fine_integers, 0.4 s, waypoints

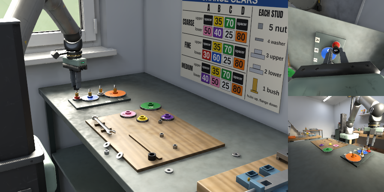R 526 -367 83, 0 0 -100, 95 33 0, 23. Base. Camera -875 54 506, 84 -45 -32, -48 -88 -1
52611,-36669,8337,-18225,-25543,-34,2269,0,0,0

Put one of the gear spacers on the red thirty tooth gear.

52629,-36682,7314,-18218,-25544,-37,0,-4,0,0
